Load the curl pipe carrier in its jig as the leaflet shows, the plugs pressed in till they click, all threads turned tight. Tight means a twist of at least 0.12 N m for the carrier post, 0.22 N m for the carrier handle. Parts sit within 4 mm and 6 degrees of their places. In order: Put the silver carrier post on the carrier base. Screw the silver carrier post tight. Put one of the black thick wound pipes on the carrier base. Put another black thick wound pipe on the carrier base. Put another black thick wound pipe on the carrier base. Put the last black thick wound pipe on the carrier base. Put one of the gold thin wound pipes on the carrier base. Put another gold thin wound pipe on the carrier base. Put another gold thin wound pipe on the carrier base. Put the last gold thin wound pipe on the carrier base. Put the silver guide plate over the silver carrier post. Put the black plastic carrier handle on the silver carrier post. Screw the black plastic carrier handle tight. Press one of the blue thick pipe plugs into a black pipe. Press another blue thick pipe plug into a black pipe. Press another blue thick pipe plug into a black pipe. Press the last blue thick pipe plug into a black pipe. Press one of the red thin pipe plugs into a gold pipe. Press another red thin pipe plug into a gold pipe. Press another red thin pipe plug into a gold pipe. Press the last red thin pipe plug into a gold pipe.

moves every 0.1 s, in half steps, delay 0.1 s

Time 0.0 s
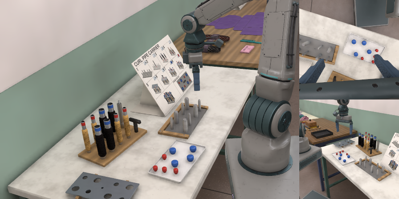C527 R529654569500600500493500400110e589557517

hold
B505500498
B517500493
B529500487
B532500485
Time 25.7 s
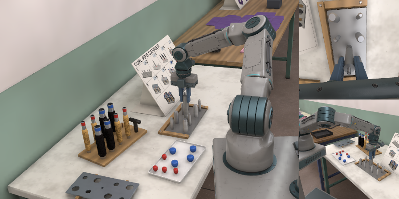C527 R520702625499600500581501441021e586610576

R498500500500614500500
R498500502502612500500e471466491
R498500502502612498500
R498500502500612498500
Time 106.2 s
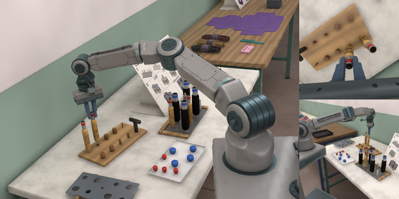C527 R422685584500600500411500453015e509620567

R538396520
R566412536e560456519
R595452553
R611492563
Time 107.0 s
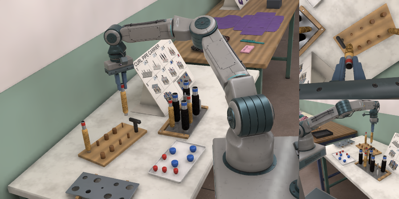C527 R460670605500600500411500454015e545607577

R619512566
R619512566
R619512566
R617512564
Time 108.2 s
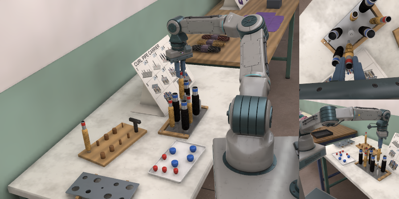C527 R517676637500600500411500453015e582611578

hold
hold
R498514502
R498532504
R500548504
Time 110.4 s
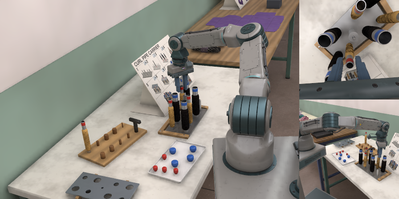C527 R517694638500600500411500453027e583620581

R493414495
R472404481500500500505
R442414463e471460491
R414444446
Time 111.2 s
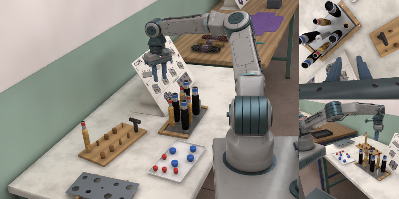C527 R488673619500600500411500454032e566607579

R387510429
R389510429
R389510429
R387510429e408518493
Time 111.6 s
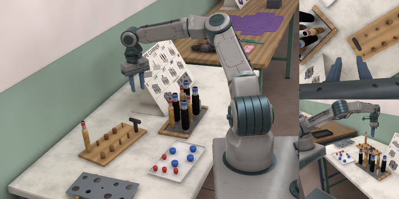C527 R464675604500600500411500454032e548607578

R387512431
R387512431
R389510429
R391508429500500500500
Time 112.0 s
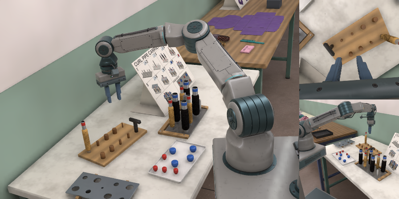C527 R439677588500600500411500454032e526611574

R393510433
R404510441
R421508449
R444508463
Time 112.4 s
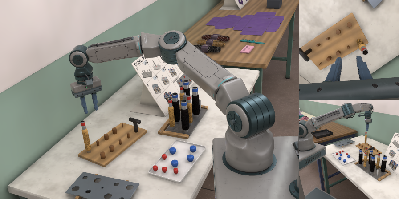C527 R419679575500600500411500454032e507617565

R462506478
R481504488
R494502495
hold
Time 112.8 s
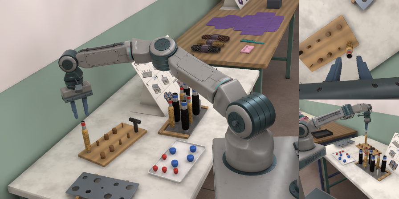C527 R414680572500600500411500454032e502619561

hold
R498516502
R498532504
R498548504
R500552502
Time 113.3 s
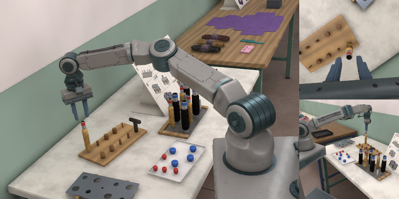C527 R413685572500600500411500454032e501622562

R500542500
R500526500
R500512498
R500506500
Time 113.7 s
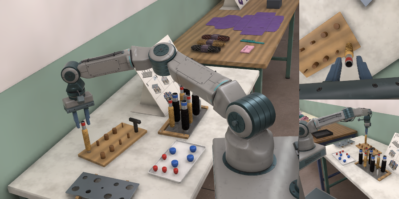C527 R413692573500600500411500454032e501624563

hold
hold
R500498500500500500480
hold
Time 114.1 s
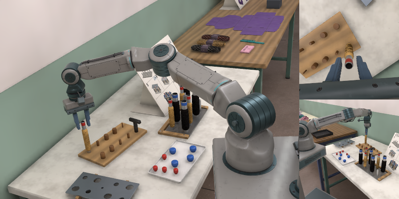C527 R413693573500600500411500454032e501625563

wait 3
R500500500500500500496
hold
hold
R500484498
R500464498
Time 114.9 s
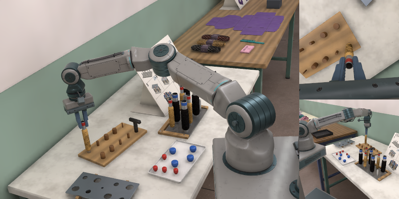C527 R413693573500600500411500454015e501624563

R502432500
R508404503
R517384510
R530380516
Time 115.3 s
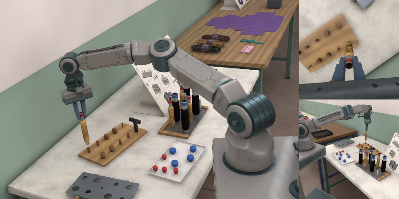C527 R414677573500600500411500454015e503615561

R551388528
R570402540
R589426551
R600450556
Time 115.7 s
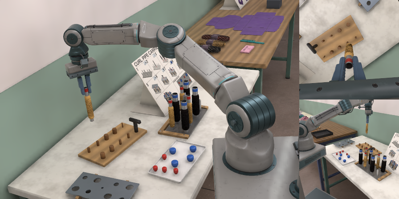C527 R426654580500600500411500454015e515603564

R610472561
R611484563
R611492563e601488530
R612492561
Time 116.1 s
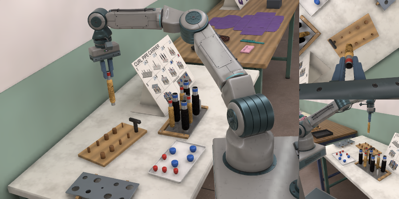C527 R450648593500600500411500454015e537598571

R613492563
R613492563
R611492563
R613492563
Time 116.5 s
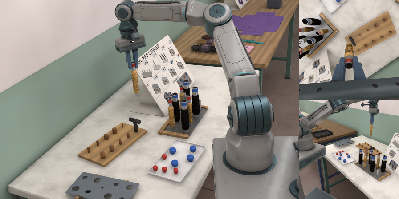C527 R474647607500600500411500454015e557596573

R614492561
R612492561500500500500
R611492563
R613496563e563514499
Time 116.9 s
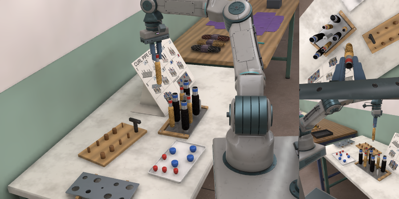C527 R498645621500600500411500454015e573596572

R613502563
R611512563
R602536558
R593562551
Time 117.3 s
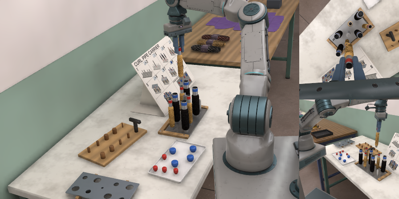C527 R519646633500600500411500454015e582599572

R572586541
R549598528
R524594515
R511576505
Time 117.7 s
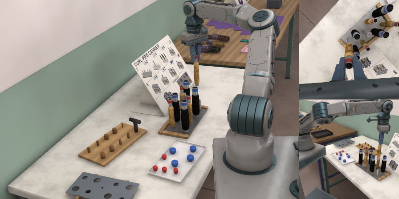C527 R536665643500600500411500454015e592610574

R504552502
R502532500
R500514500
hold
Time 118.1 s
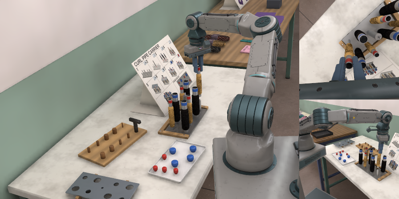C527 R537675643500600500411500453015e594613575

hold
R498514500
R498532502
R498548502e505530509
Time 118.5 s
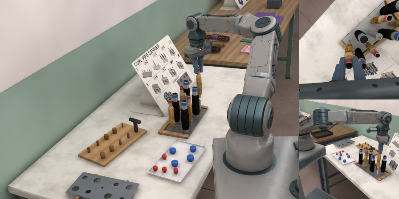C527 R537678643500600500411500454015e594614576

R500556500e507532509
R500558498e501518506
R500552498e496502502
R500538500
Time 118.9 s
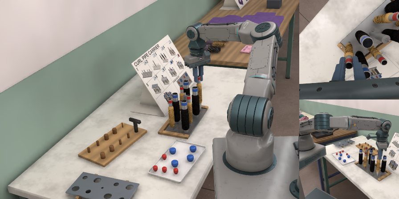C527 R537689643500600500411500454015e594619577

R500522500
R500512500
hold
R500502500
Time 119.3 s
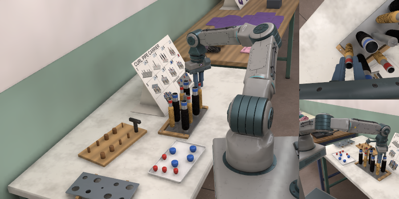C527 R537695643500600500411500454015e594620577

hold
hold
hold
R500500500500500500512
hold
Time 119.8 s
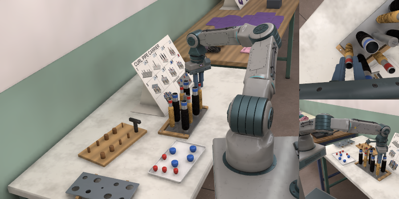C527 R537695643500600500411500454015e594620578

hold
hold
R500490498
R500474498
R500450500
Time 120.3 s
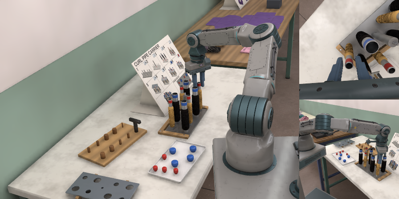C527 R537694643500600500411500454027e594619577

R500424500
R500422500
R500440500
R498464500
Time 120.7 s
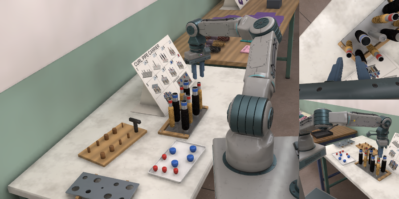C527 R537681643500600500411500454027e593613575

hold
hold
hold
hold
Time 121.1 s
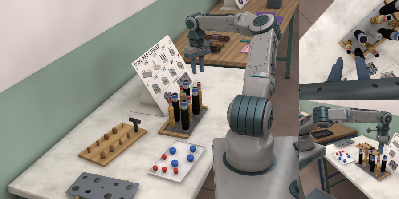C527 R537676643500600500411500454027e592611575

hold
B496500504
B485500517
B471499536
R502498498 B457498553
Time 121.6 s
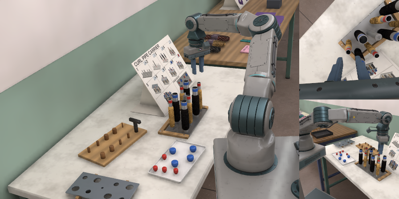C527 R536676642500600500412500452027e593611575

B449497562
B446497564
R500500500 B449497560
B457498550
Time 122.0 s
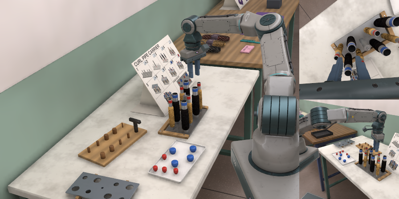C527 R531676631500600500423500436027e600611576

B469499536
R498500500 B485499517
R500500502 B497500499
B503500482
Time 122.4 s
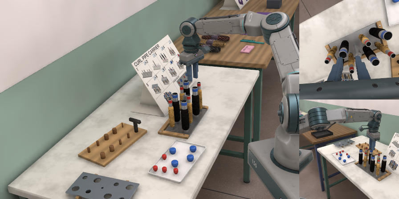C527 R529676626500600500430500429027e603611577

B504500467
R506500501 B504499453
R504500500 B505499443
B506499435
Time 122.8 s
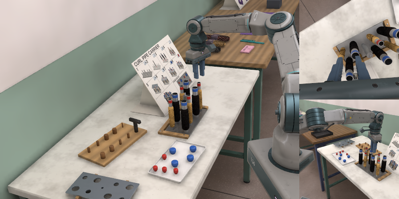C527 R540676632500600500424500435027e609611578

R500500500 B507499429
R502500500 B507499426
B507499426
B506499430
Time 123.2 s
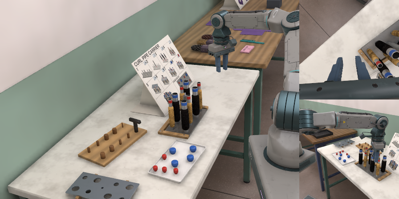C527 R572676645500600500411500455027e628611575

B505499436
B505499446
R498500500 B504499457
B503499471
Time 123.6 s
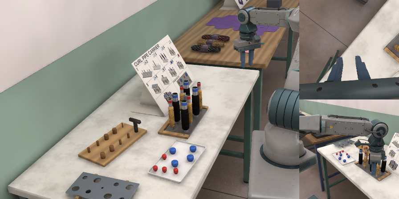C527 R596676650500600500405500470027e637611572

B501499485
R496498500
hold
hold
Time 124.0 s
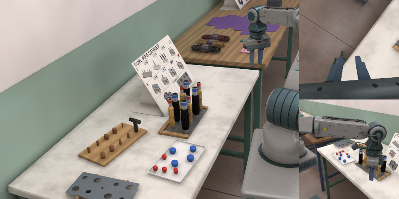C527 R603676650500600500403500476027e641611570

hold
R500498500 B500500500
R500490500
R500480500
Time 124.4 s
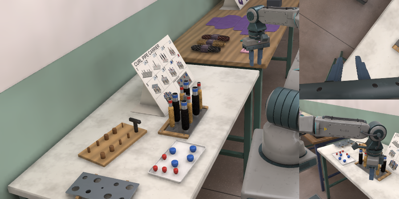C527 R603676650500600500403500476027e641610570

R500476500
R500478498
R498488498
R500496500
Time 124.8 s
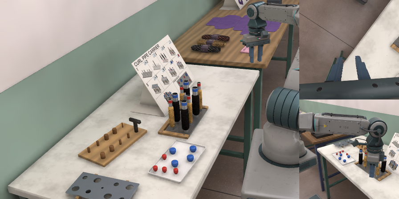C527 R603671650500600500403500476027e640609570

hold
hold
R497496488
R497488471
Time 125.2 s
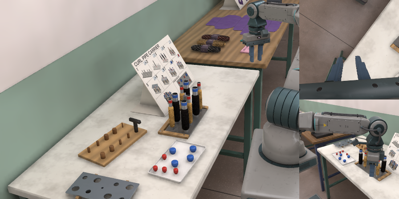C527 R603671650500600500403500476027e640608569

R496478445
R495472425
R492468413
R490464408
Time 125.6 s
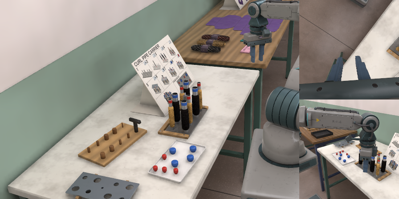C527 R602666637500600500403500476027e647600559

R491464406
R493466407e526460431
R493466407e524464428
R493464407e518462428
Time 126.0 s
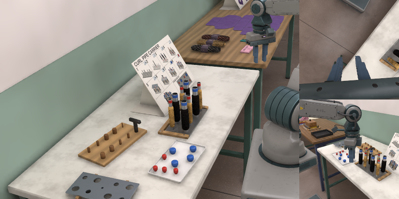C527 R600660620500600500403500476027e651592547

R492464409e514464427
R492468416e512470433
R493478439e508480451
R496486461e506490468
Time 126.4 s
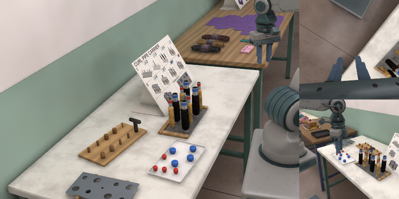C527 R599652599500600500403500476027e654583529

R498494482
hold
hold
R500498502
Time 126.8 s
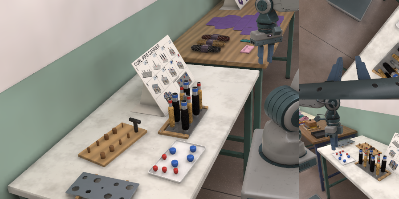C527 R599651595500600500403500476027e655583527

hold
R500498502502500500500
R498496502504498498500
R498490504504496496500e491488493
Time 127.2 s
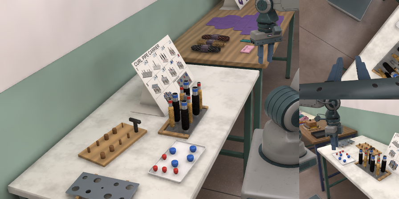C527 R598651595500600500403500476027e655583527

R495482507508494497500e485480488
R495474511510492497500e480474482
R495466511513488495500e476470477
R495458511515484494500e471464469
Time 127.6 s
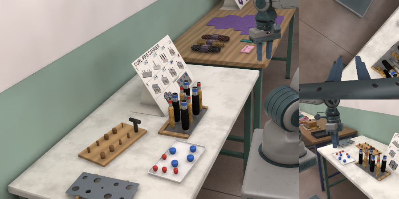C527 R598646597502600507404504471027e650577524

R499450506517480492500e469460456
R506444501515476492500e468462448
R509444495511472491500e468464444
R509446495509470491500e464466444
